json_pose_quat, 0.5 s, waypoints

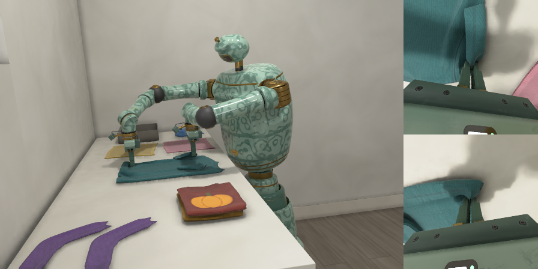R 606 -201 818, 0 -1 -100, -37 -93 1, 5. L 315 -126 826, 1 0 -100, -37 -93 -1, 5. Base. Camera 1086 1330 1282, -48 -85 -22, -86 50 -6
{"right": {"position": [0.606, -0.201, 0.818], "rotation": [0.007, 0.982, -0.190, 0.001], "gripper": 0.005}, "left": {"position": [0.315, -0.126, 0.826], "rotation": [0.003, -0.982, 0.191, -0.005], "gripper": 0.005}, "base": [0.000, 0.000, 0.000]}

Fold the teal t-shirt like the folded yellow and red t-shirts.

{"right": {"position": [0.611, -0.191, 0.837], "rotation": [0.008, 0.982, -0.190, -0.003], "gripper": 0.007}, "left": {"position": [0.322, -0.111, 0.859], "rotation": [0.006, -0.982, 0.191, 0.000], "gripper": 0.007}}
